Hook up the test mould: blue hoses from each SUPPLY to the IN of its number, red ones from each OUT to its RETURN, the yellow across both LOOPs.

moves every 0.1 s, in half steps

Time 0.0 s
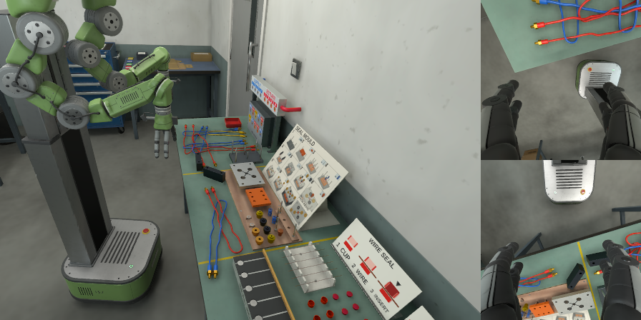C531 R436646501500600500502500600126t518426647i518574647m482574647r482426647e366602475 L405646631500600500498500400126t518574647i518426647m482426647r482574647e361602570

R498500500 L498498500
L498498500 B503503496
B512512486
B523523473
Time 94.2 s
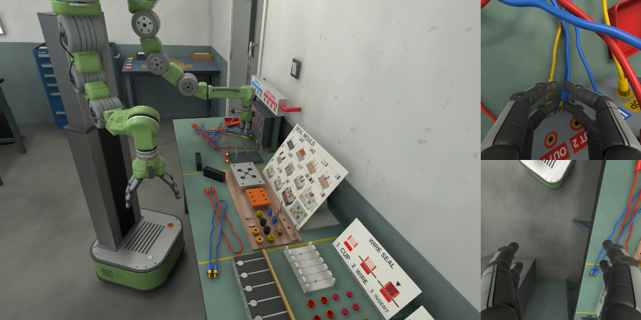C531 R445646420500600500593500536126t518426647i518574647m482574647r482426647e394601475 L524679624505596526517473595005t519510646i518489647m482489647r482510647e444607595

L503498510
hold
L496498500500500500500
L498498500
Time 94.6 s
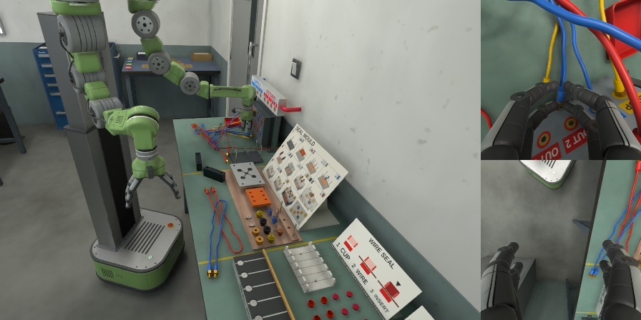C531 R444646420500600500593500536126t518426647i518574647m482574647r482426647e394601475 L524678625505596526516473595005t519510646i518489647m482489647r482510647e446607596

L492502495t500502500i500498500m500498500r500502500
L483508487502504504500
L473512478504506506500
L468514472506508506500
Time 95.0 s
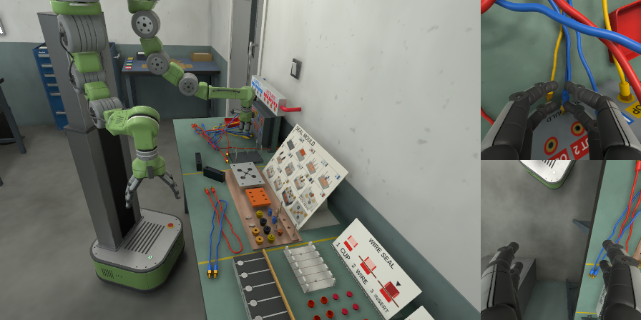C531 R445646420500600500593500536126t518426647i518574647m482574647r482426647e394601475 L521680622503596527519473594009t519512646i518488647m482488647r482512647e444608595

L471520478506506506500
L485526491
L496526502
L499524508
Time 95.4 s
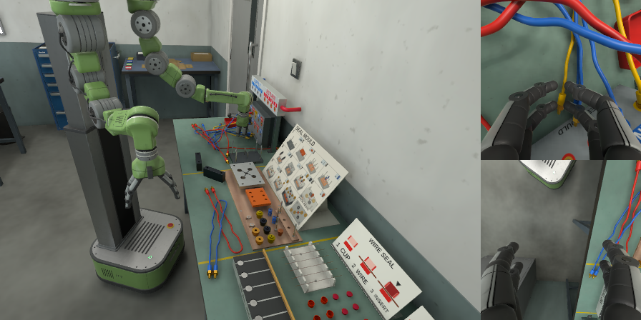C531 R444646419500600500593500536126t518426647i518574647m482574647r482426647e394601475 L518685620501595530522471593009t519512646i518487647m482487647r482512647e442610593

L499516508
L500506502
hold
hold
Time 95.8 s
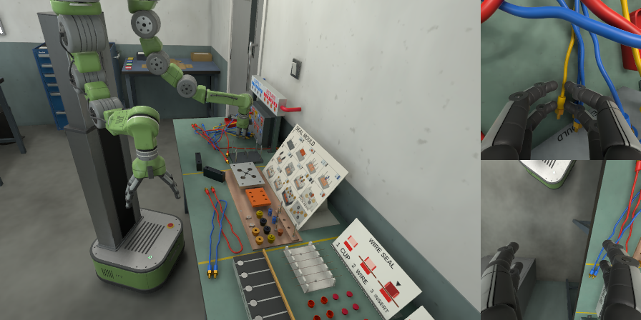C531 R445646420500600500593500536126t518426647i518574647m482574647r482426647e394601475 L518688620501595530522471593009t519512646i518487647m482487647r482513647e443610593

hold
L494498494500514500500
L489498485500526500500
L487500481500528500500
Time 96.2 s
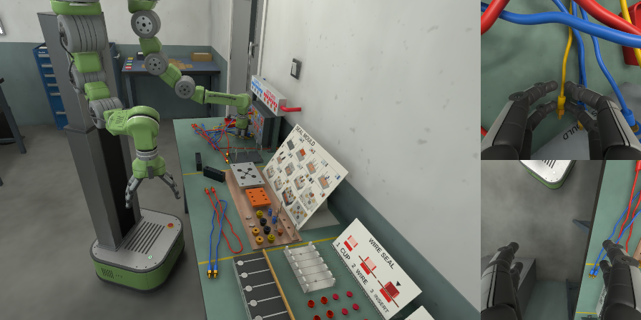C531 R445646420500600500593500536126t518426647i518574647m482574647r482426647e394601475 L517688619504595530531471590009t519512646i518487647m482487647r482513647e439611593

L487498479500524500500r500499499
L485498479500518500500
L487500481500512500500
L493500490500506500500
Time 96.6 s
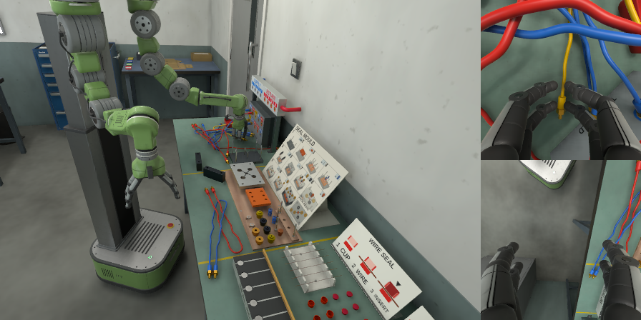C531 R444646420500600500593500536126t518426647i518574647m482574647r482426647e394601475 L515688614508595529544470585009t519512646i518487647m482487647r482513646e434613591

Lr500499500
hold
hold
Lr500498500
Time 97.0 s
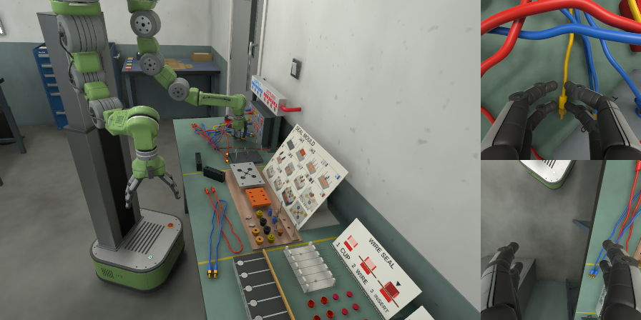C531 R444646420500600500593500536126t518426647i518574647m482574647r482426647e394601475 L514688614508595529544471585009t519512646i518487647m482487647r482514646e433614591

hold
Lr500497500
L498498500t500504501i500496500m500496500r500501500
L496486498t500506501i500494500m500494500r500504500
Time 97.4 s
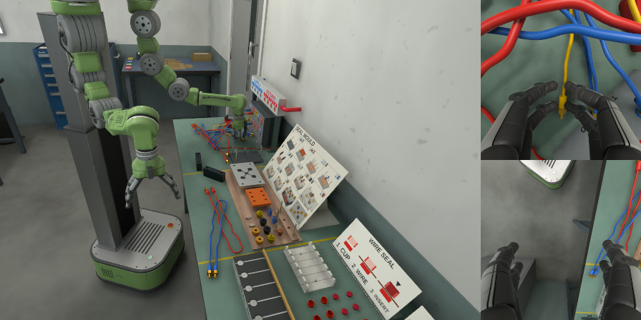C531 R444646420500600500593500536126t518426647i518574647m482574647r482426647e394601475 L514687614508595529544471585010t519513646i518487647m482487647r482514647e433614591

L496474496t500506500r500506500
L504468504498492498500
L513472515498484496500r500502500
L526474526496476494500
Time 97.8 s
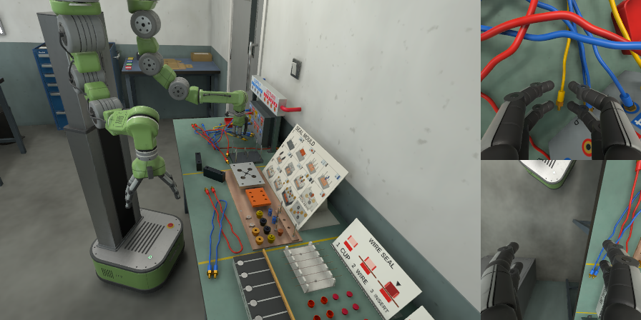C531 R444646419500600500593500536126t518426647i518574647m482574647r482426647e394601475 L515682614508596528541471587021t519519646i518482647m482482647r482519647e434612591

L532480534496472494500
L532484534496474496500
L528488532496480498500
L520492527496488498500
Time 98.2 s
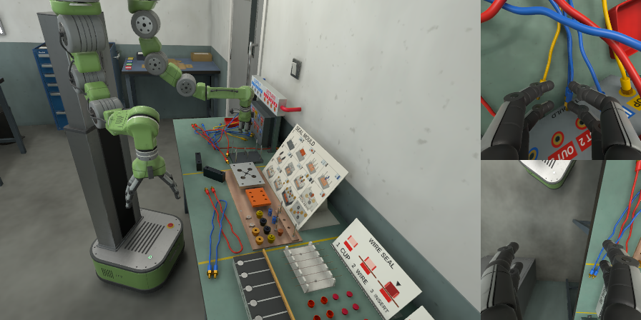C531 R445646420500600500593500536126t518426647i518574647m482574647r482426647e394601475 L523678622506596527521472594021t519519646i518481647m482481647r482519647e443608594

L513496523498494500500
L505496512
hold
hold
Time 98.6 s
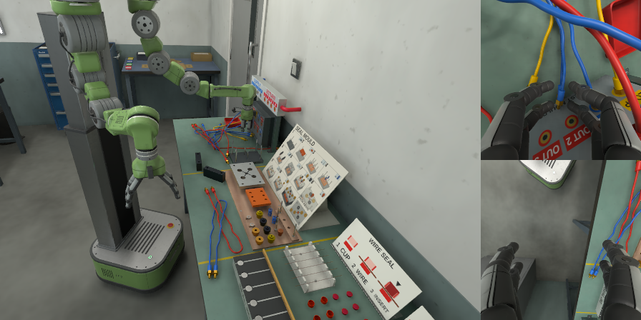C531 R444646420500600500593500536126t518426647i518574647m482574647r482426647e394601475 L524678625505596526518473595021t519519646i518481647m482481647r482519647e446606596

hold
L500512502500496498500
L502526506500492500500
L501528508500494500500
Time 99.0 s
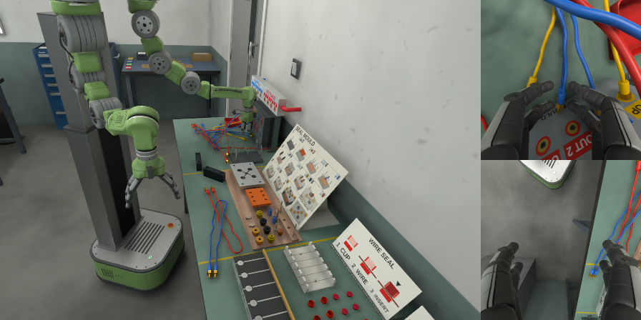C531 R444646420500600500593500536126t518426647i518574647m482574647r482426647e394601475 L525682625504596526515473595021t519519646i518481647m482481647r482519647e447606596

L501524508
L500522506
L498516506
L496510504
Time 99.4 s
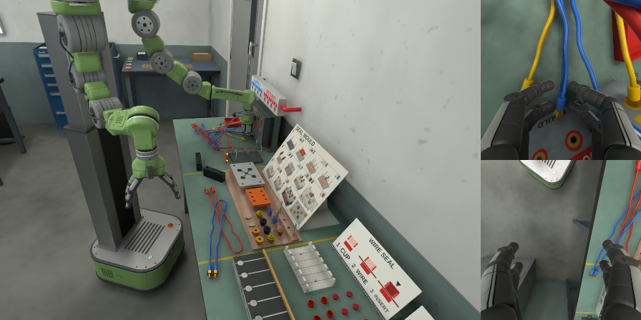C531 R444646420500600500593500536126t518426647i518574647m482574647r482426647e394601475 L525685627504596527514473595021t519519646i518481647m482481647r482519647e449606597

L496506502498500500500
Lt500499501
hold
hold
L498508502t499499500
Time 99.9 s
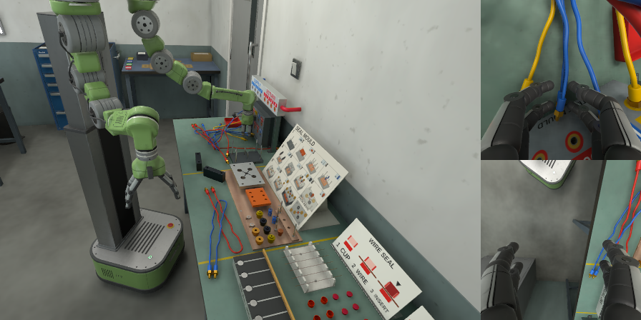C531 R444646419500600500593500536126t518426647i518574647m482574647r482426647e394601475 L525686627504596527514473595021t519519647i518481647m482481647r482519647e449606597

L498510502
hold
L496506502498500500500
Lt500500499
hold
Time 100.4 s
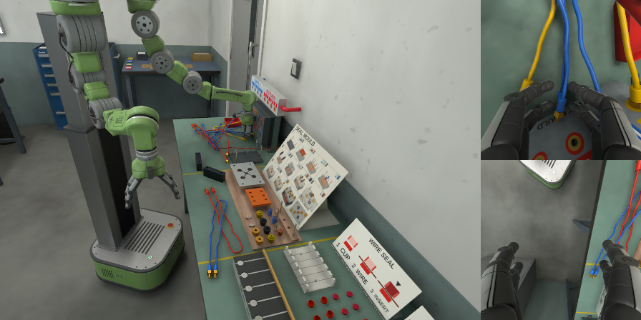C531 R444646419500600500593500536126t518426647i518574647m482574647r482426647e394601475 L525686627504596527514473595021t518518647i518481647m482481647r482519647e449606597

Lt501496500i500504500m500503500r500497500
Li500506500m500505500r500494500
Lt500496500
Lt500494500i500506500m500505500r500494500
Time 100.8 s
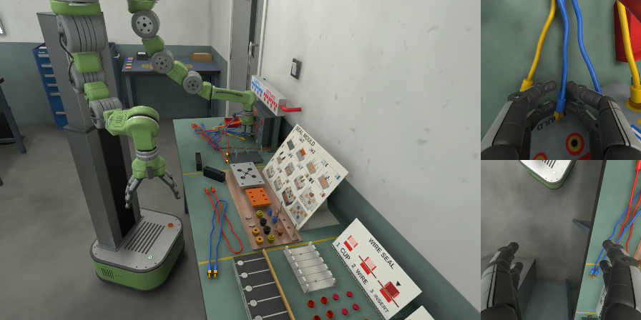C531 R444646419500600500593500536126t518426647i518574647m482574647r482426647e394601475 L525687627504596527514473595013t519515647i518486647m482485647r482514647e449606597

Lt500494500i500506500m500505500r500494500
Li500506500m500501500r500494500
Lt500494499i500506499r500499499
Lt500493499i500506499m500500499r500500499
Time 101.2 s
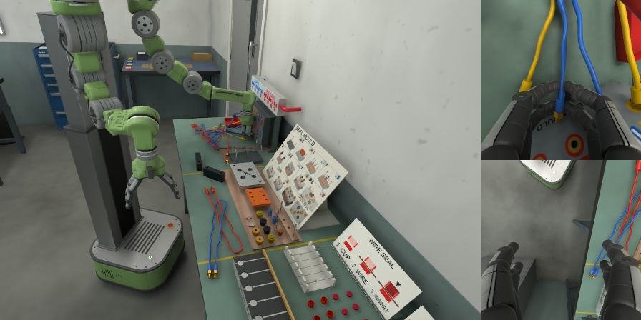C531 R444646420500600500593500536126t518426647i518574647m482574647r482426647e394601475 L525687627504596527514473595004t519511647i518491647m482485647r482511647e449606597

Li500507499
Lt500497499
Lt500490496i500513494m500512496r500488496
Lt500482491i500524487m500523490r500477490
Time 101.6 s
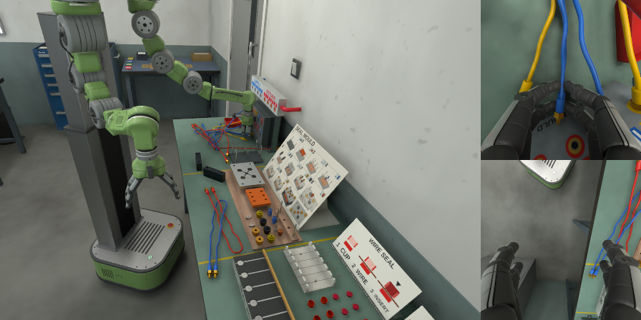C531 R444646420500600500593500536126t518426647i518574647m482574647r482426647e394601475 L525687627504596526514473595003t519511648i518492648m482487646r482510646e449606597

L496498500t500475486i500531480m500531484r500469483
L492486495t500476487m500527485r500473484
L487476489t500480490i500527485m500520490r500478488
L487468485i500525486m500514493r500482490
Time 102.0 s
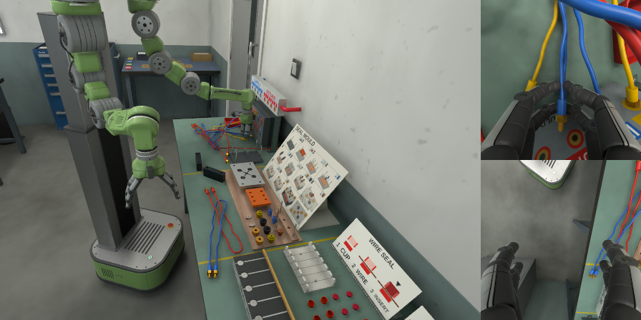C531 R445646420500600500593500536126t518426647i518574647m482574647r482426647e394601475 L524683625504596526514473595002t519510648i518492648m482495643r482505645e447607597

L489470487t500484493i500520490m500510496r500487494
L492482494t500487494i500517492m500507497r500490495
Lm500507497
L498498500
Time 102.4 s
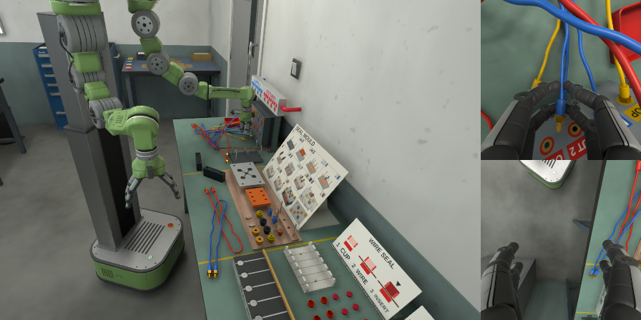C531 R444646420500600500593500536126t518426647i518574647m482574647r482426647e394601475 L523680624504596526514473595002t519510648i518492648m482495644r482503644e444607596

Lt500486494r500492496
hold
hold
Lm500496503r500504503
Lm500492502r500507501
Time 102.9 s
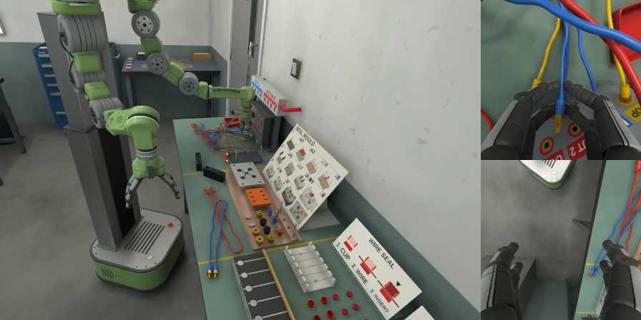C531 R445646420500600500593500536126t518426647i518574647m482574647r482426647e394601475 L523680624504596526514474595002t519510648i518492648m482496644r482502644e445607596

Lr500506501
Lm500494500r500505499
Lm500493501r500505499
Lm500492501r500505499
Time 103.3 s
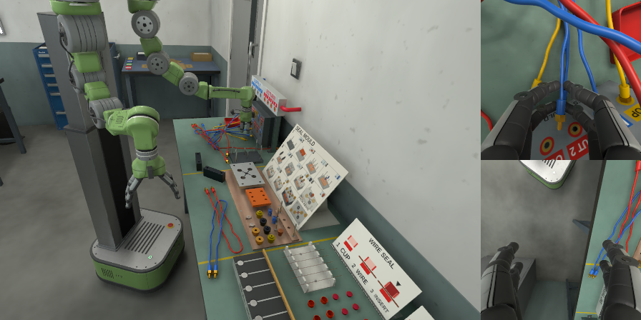C531 R444646420500600500593500536126t518426647i518574647m482574647r482426647e394601475 L523680624504596526514474595002t519510648i518492648m482488645r482509644e445607596

Lm500492501r500506500
Lm500493501r500509502
Lr500510503
Lr500507502
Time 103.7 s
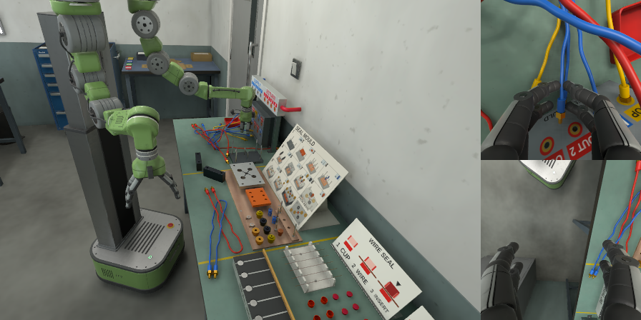C531 R444646420500600500593500536126t518426647i518574647m482574647r482426647e394601475 L523680624504596526514474595003t519510648i518492648m482480647r482518646e445607596

hold
hold
L496498500497504486500
L494496500496506474500
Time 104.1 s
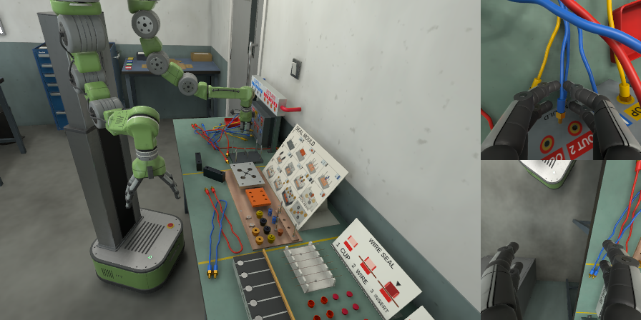C531 R445646420500600500593500536126t518426647i518574647m482574647r482426647e394601475 L523680624509596525514474595002t519510648i518492648m482479647r482521646e442609595

L492494501497504480500
L496494500499502492500
hold
hold
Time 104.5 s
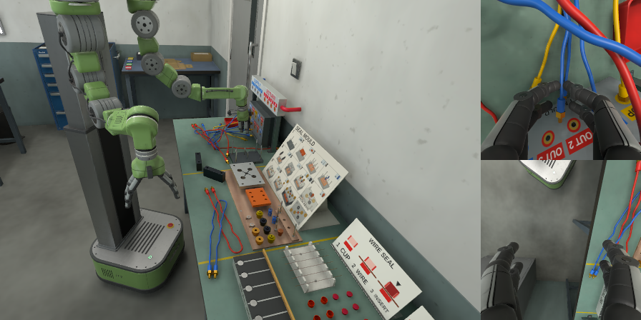C531 R444646420500600500593500536126t518426647i518574647m482574647r482426647e394601475 L522680624518596523514474596002t519510648i518492648m482479647r482521646e436611595

hold
hold
hold
L494496502497504484500
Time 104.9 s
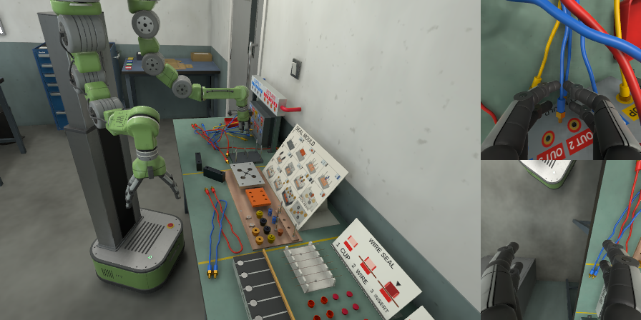C531 R445646420500600500593500536126t518426647i518574647m482574647r482426647e394601475 L523680624518596523514474596002t519510648i518492648m482479647r482521646e436611595

L492496501496508472500
L490498499497506480500
hold
L500498500500500498500
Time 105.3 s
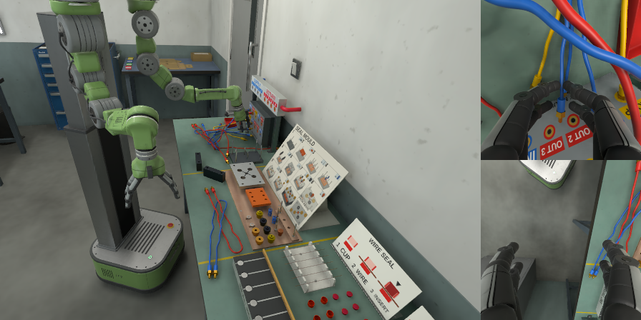C531 R444646420500600500593500536126t518426647i518574647m482574647r482426647e394601475 L522679624531593521514474596002t519510648i518492648m482479647r482521646e427615594

hold
hold
hold
hold
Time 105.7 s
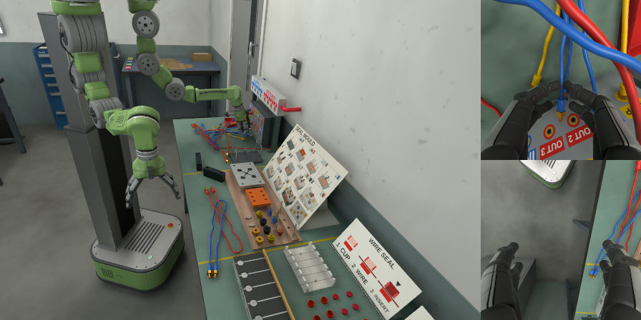C531 R445646420500600500593500536126t518426647i518574647m482574647r482426647e394601475 L522679624532593521514474595002t519510648i518492648m482479647r482521646e427615594

Lt500497499i500503499m500505500r500495500
hold
Lm500505500
Lm500506500r500495500
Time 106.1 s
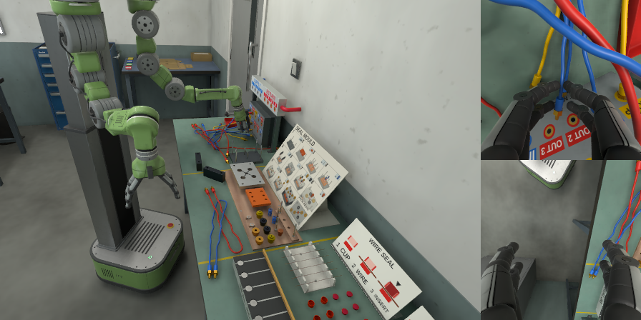C531 R444646420500600500593500536126t518426647i518574647m482574647r482426647e394601475 L522679624532593521514474596003t519511648i518491648m482482647r482518646e427615594

Lm500505500r500495500
Lm500506500
Lm500506500r500495500
Lt500495498i500506498m500503499r500498499
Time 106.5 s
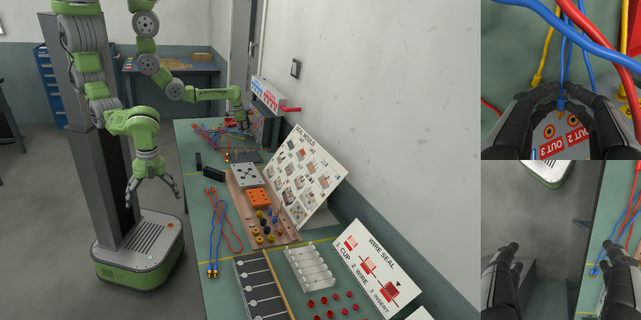C531 R444646420500600500593500536126t518426647i518574647m482574647r482426647e394601475 L522679624532593521514474596003t519511648i518491648m482487648r482514647e427615594

Lt500489495i500514494m500510495r500490496
Lt500484493i500521490m500518491r500483492
Lt500476487i500531481m500528484r500472485
Lt500468481i500542470m500538475r500462476
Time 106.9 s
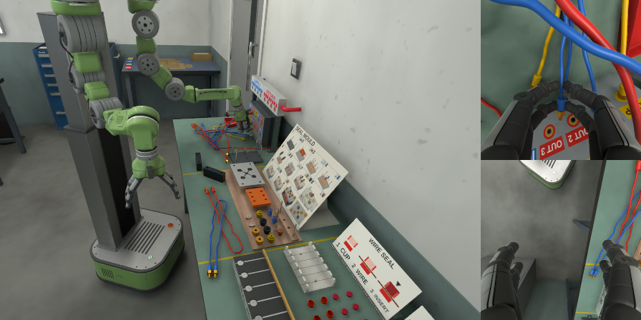C531 R444646420500600500593500536126t518426647i518574647m482574647r482426647e394601475 L522679624532593521514474595002t519510648i518491648m482489646r482513646e427615594

Lt500468480i500542469m500538474r500462475
hold
Li500543469
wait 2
L494482500498500500500
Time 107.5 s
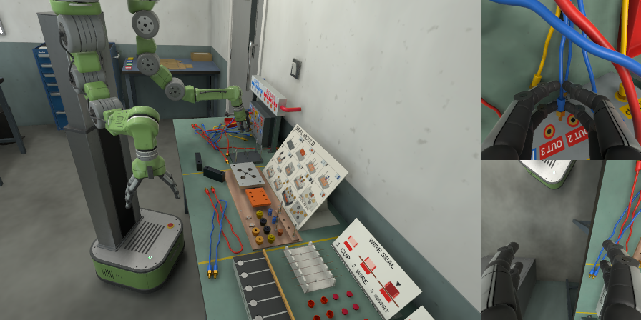C531 R444646420500600500593500536126t518426647i518574647m482574647r482426647e394601475 L522679624532593521514474595002t519509648i518491648m482489646r482512646e427615594

L492462499496502502500
L490440499492502501500
L488422499490502501500
L486414503490500503500
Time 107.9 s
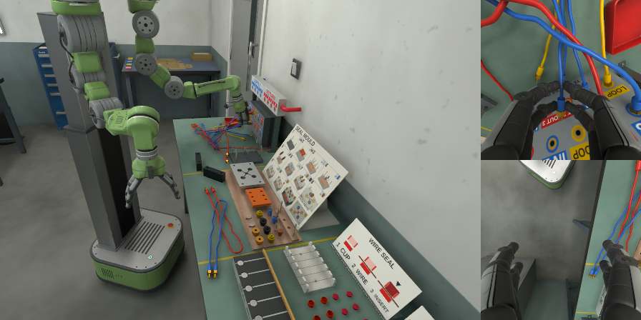C531 R444646420500600500593500536126t518426647i518574647m482574647r482426647e394601475 L520665623531594515516480597002t519509648i518491648m482489646r482512646e426613595

L487414509490496503500
L492424524490488507500
L502432536491480513500
L507436545491474517500
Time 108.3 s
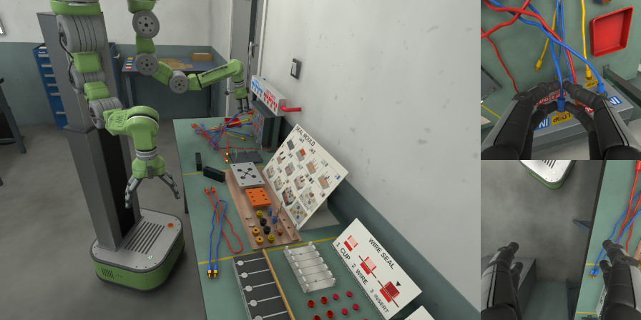C531 R444646420500600500593500536126t518426647i518574647m482574647r482426647e394601475 L519649629523597511506488599002t519509648i518491648m482489646r482512646e431607598

L507434547491472517500
L507432549489472517500
L507432549489472517500
L507434547489474517500
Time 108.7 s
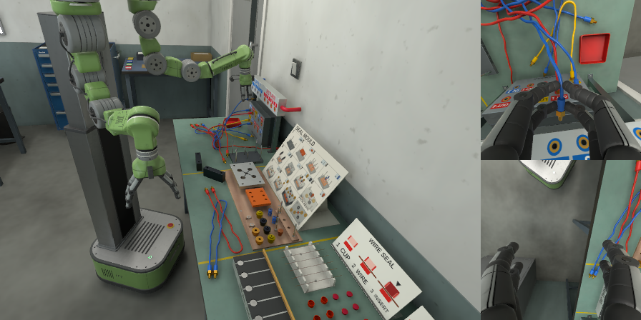C531 R445646420500600500593500536126t518426647i518574647m482574647r482426647e394601475 L520637638510599507488495599002t519509648i518491648m482489646r482512646e444593606

L505438542489474515500
L504450534491480511500
L503468522494488508500
L501482510496494504500
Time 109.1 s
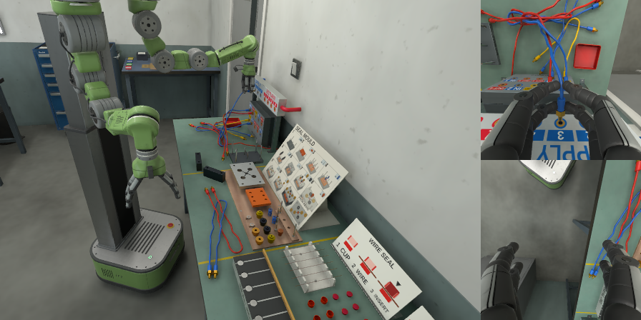C531 R445646420500600500593500536126t518426647i518574647m482574647r482426647e394601475 L522626645500600500473500596002t519509648i518492648m482489646r482512646e453580613

hold
hold
hold
Le502514500
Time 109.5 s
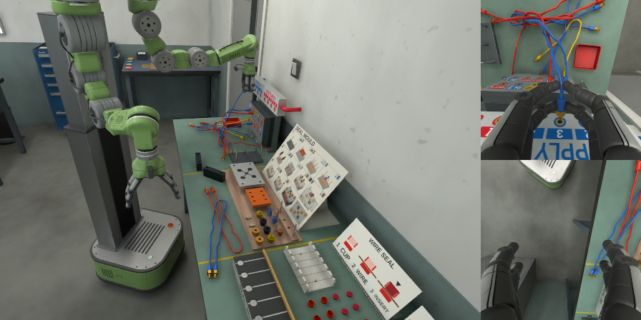C531 R444646420500600500593500536126t518426647i518574647m482574647r482426647e394601475 L522626645500600499472501596002t519509648i518492648m482489646r482512646e453579613

hold
L500498502
L508502503502500498500
L514508503502500496500
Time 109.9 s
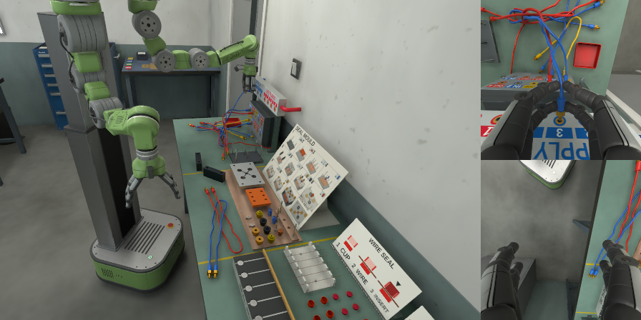C531 R444646420500600500593500536126t518426647i518574647m482574647r482426647e394601475 L523627646501600500472500596002t519509648i518492648m482489646r482512646e454581614

L516512503
L516508505
L516502505
L514496503
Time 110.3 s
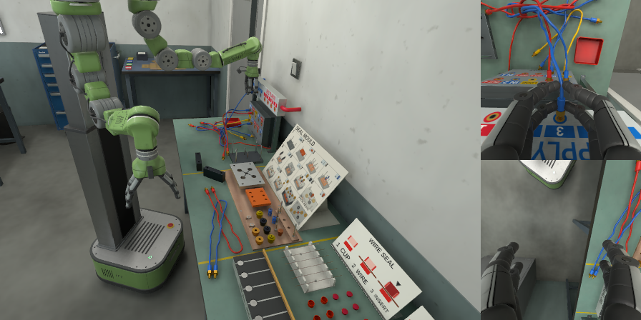C531 R445646420500600500593500536126t518426647i518574647m482574647r482426647e394601475 L527629647501600500472500596002t519509648i518492648m482489646r482512646e457581615

L514492503
L516492505
L518494505
L520494505
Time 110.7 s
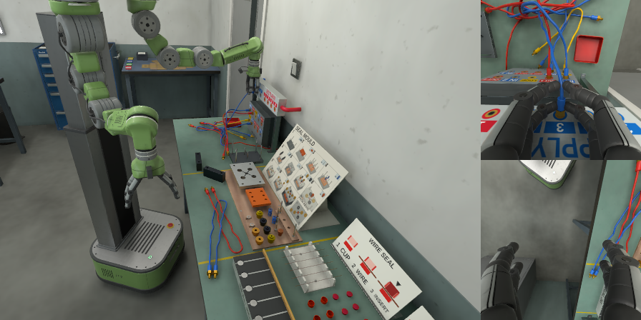C531 R444646419500600500593500536126t518426647i518574647m482574647r482426647e394601475 L528629647500600500473500596002t519509648i518492648m482489646r482512646e459579616

L520492505
hold
hold
L506494502
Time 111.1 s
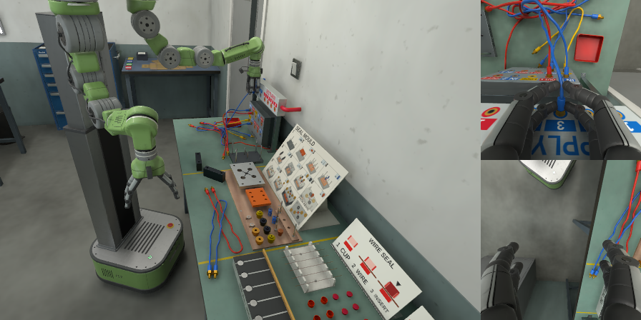C531 R444646419500600500593500536126t518426647i518574647m482574647r482426647e394601475 L529629647500600500472500596002t519509648i518491648m482489646r482512646e460578616

L500494502
L498494500
L494492500
Le496512498
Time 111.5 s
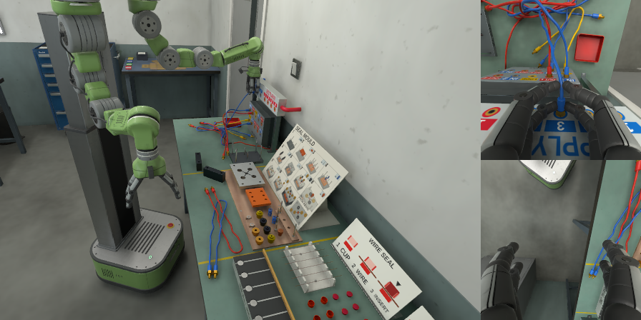C531 R445646420500600500593500536126t518426647i518574647m482574647r482426647e394601475 L529629647501600500472500596002t519509648i518492648m482489646r482512646e459579615

hold
hold
L494492498500500498500i500542469m500537475r500463476
L494490498t500478487i500532480m500528484r500472484
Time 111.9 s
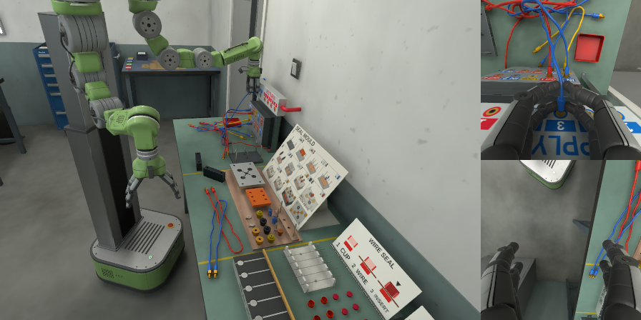C531 R445646420500600500593500536126t518426647i518574647m482574647r482426647e394601475 L529629647502600500472500596002t519509648i518491648m482489646r482512646e459580615

L494490498500500498500t500495495i500509493m500508495r500491495
Lt500508499i500492499m500493501r500505501
Lt500510499i500488499m500491501r500507501
Lt500511500i500487500m500491501r500508501
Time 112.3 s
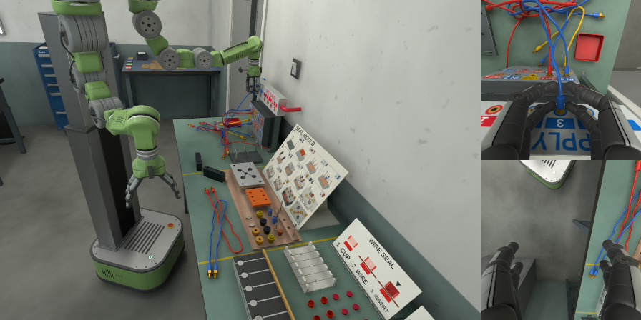C531 R444646420500600500593500536126t518426647i518574647m482574647r482426647e394601475 L529627647503600500472500596016t519517646i518485646m482483647r482516646e458580615

Lt500505501i500492501m500494501r500505501
Li500498500m500498500r500502500
L500504498m500501500
Lt500499500
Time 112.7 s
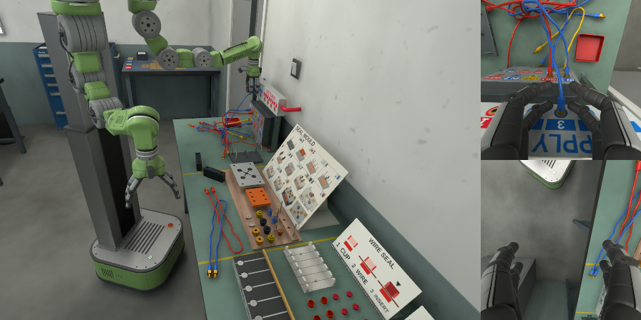C531 R445646420500600500593500536126t518426647i518574647m482574647r482426647e394601475 L529628647502600500472500596024t519520647i518480646m482480647r482520647e458580615

Li500501500
L496498500
hold
hold
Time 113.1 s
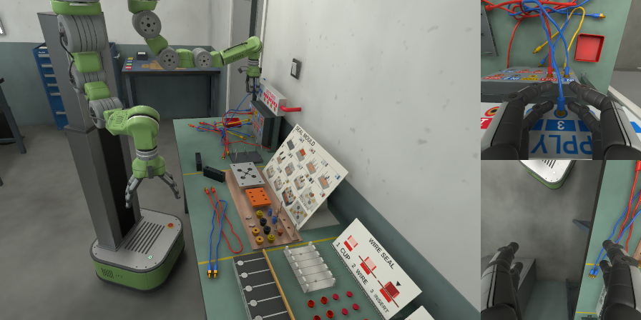C531 R444646420500600500593500536126t518426647i518574647m482574647r482426647e394601475 L529628647503600500472500596023t519519647i518481646m482481647r482520647e458580615

L486484495502500500500t500494500i500504500m500506500r500495500
L475470490504502502500
L473470480504508502500t500494500i500504500m500506500r500495500
L478478471506516502500i500505500r500496500
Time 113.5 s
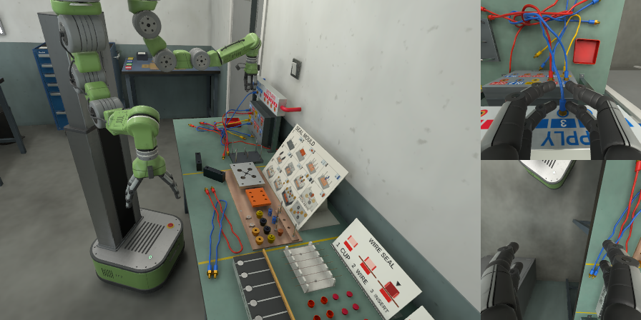C531 R445646420500600500593500536126t518426647i518574647m482574647r482426647e394601475 L524623644502600503476497597013t519513647i518484646m482487647r482515647e455580613

L486488465506526502500t500496498i500505498m500506497r500494498
L492500461504532502500t499500500i500503500m500501500r500498500
L489524459504534502500
L481544457506532502500t500501501m500498501
